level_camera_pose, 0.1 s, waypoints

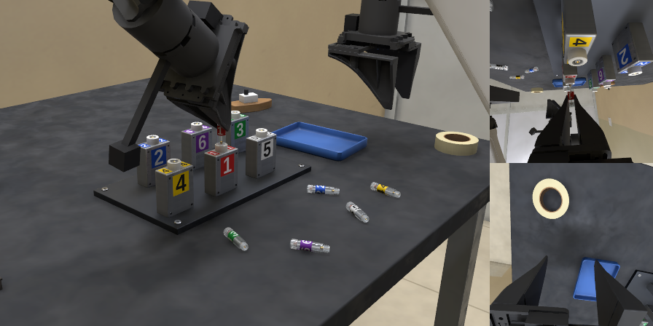R 235 216 845, -2 100 1, -55 0 -83, 75. L -25 200 645, 43 58 69, -85 0 53, 9. Camera 295, 1 36 93, 100 -2 0
R559554461498600501445500417075 L494550411543558569415500553009

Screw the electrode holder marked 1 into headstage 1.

L494549412561558554434499575023
